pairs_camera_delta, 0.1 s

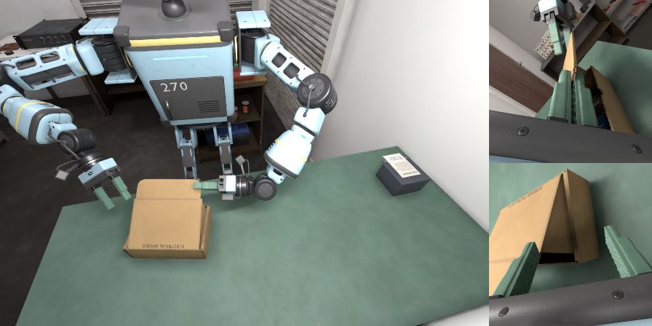R -391 116 673, 48 87 15, -84 40 37, 74. L -145 72 681, -100 0 3, 3 26 96, 2. Base. Camera 701, -1 -68 -73

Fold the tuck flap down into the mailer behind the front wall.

R: position x=+7 y=+4 z=-4 rotation rx=+6.0 ry=+0.4 rz=-3.9 | L: position x=+0 y=+0 z=+0 rotation rx=+0.1 ry=-0.1 rz=+0.0 grip=-2 | base forward=+0 left=+0 turn_left=+0.0
